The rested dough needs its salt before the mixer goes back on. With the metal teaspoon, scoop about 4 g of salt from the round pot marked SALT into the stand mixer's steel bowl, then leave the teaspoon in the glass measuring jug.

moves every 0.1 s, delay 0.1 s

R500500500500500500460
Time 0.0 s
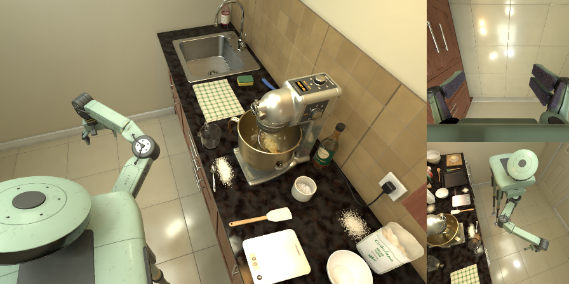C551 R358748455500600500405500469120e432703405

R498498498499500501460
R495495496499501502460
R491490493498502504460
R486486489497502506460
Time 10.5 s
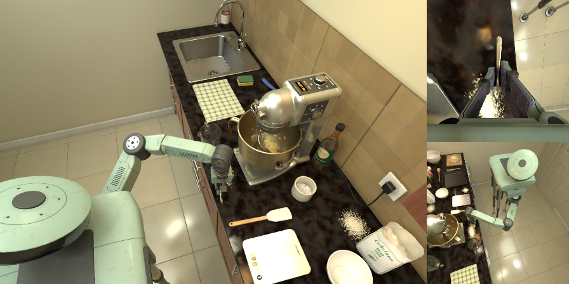C551 R507753388500600500401500489006e421708410

hold
hold
hold
R499499499500504500500
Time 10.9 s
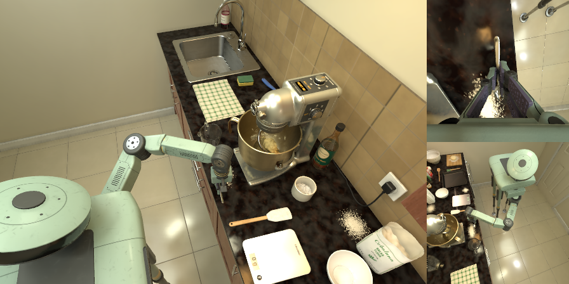C551 R507753388500600500401500489005e421708410

R499498498500508500500
R498498497500513500500
R498498496500516500500
R498499495500518500500
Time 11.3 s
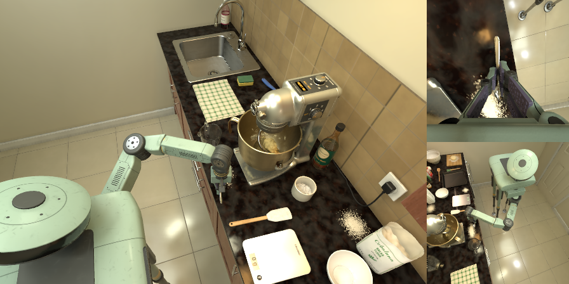C551 R507753387500600500400500504005e421708411

R498499495500518500500
R498500495500519500500
R497500496500518500500
R497500495500518500500
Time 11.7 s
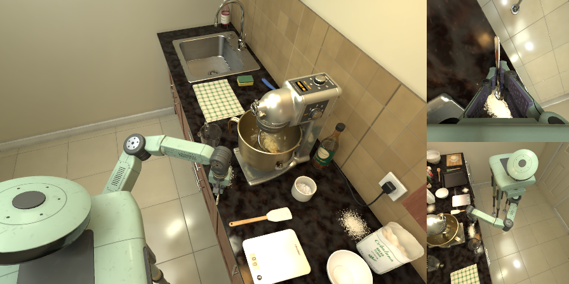C551 R506752385500600500404500527005e421709411

R498500495500518500500
R498500495500518501500
R498500496500518501500
R498500496500518500500e497497500
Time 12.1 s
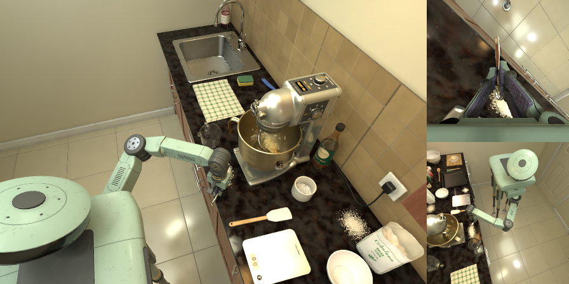C551 R505752383500600500414500552005e421711411

R498500496500518500500e495489498
R497500495500518500500
R497500495500519500500
R498501496500519500500
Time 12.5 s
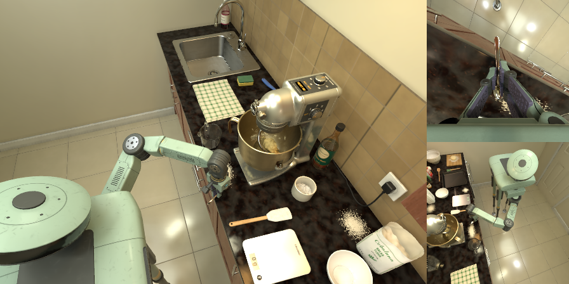C551 R504752381500600500431500573005e421709411

R498501496500517500500
R498502496500514500500
R498502497500510500500
hold
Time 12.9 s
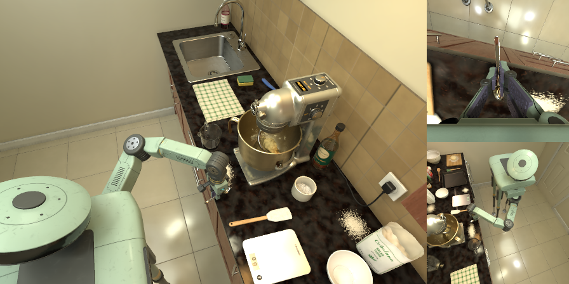C551 R503753379500600500452500588005e421711412

hold
hold
R500500500500500500524
hold
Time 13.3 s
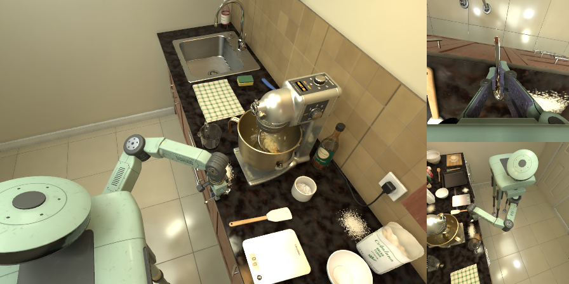C551 R503753379500600500456500590006e421711412

R501497500
R500494500499500500500
R499492500498500498500
R497492500496500496500
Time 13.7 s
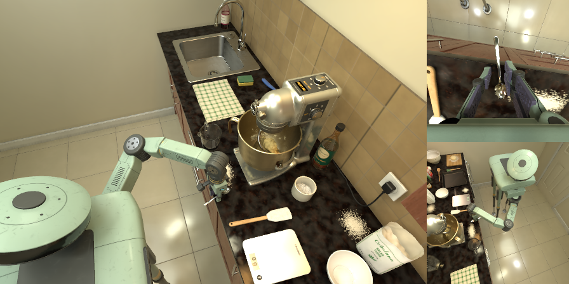C551 R503752379500600499456501590030e421711412

R495493500494499494500
R493494500491498492500
R491497500489498490500
R490501501487498489500
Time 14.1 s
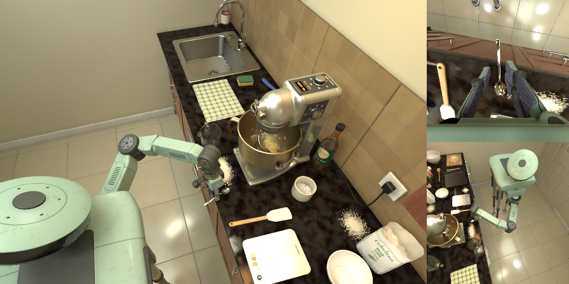C551 R500749379513598487455517588030e411716415

R489502501486498488500
R489502500486498487500
R489501499487498487500
R489501500487498488500
